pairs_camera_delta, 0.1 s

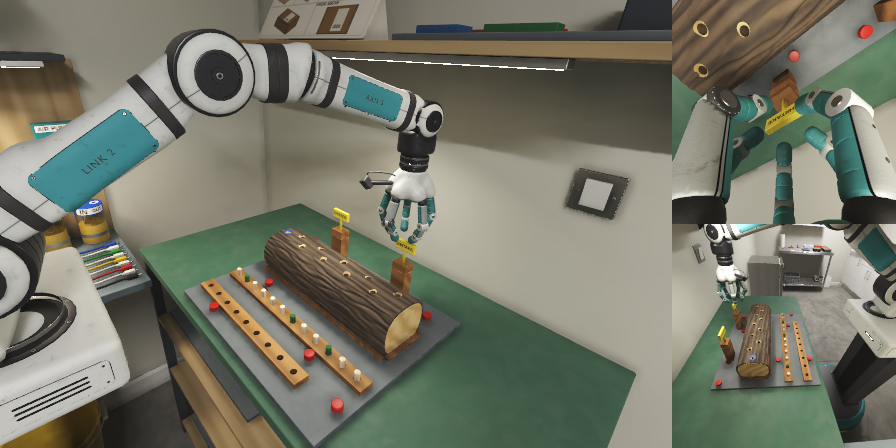R 156 17 803, -4 90 43, 74 -26 62, 45, tips 0 -31 146, 29 -9 146, 18 25 146, -18 25 146, -29 -9 146. Base. Camera 561, 4 -90 -43

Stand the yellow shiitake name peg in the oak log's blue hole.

position x=+0 y=+7 z=+3 grip=-3 thumb thumb_x=+0 thumb_y=+3 thumb_z=+0 index index_x=-3 index_y=+1 index_z=+0 middle middle_x=-2 middle_y=-2 middle_z=+0 ring ring_x=+1 ring_y=-2 ring_z=+0 little little_x=+2 little_y=+1 little_z=+0
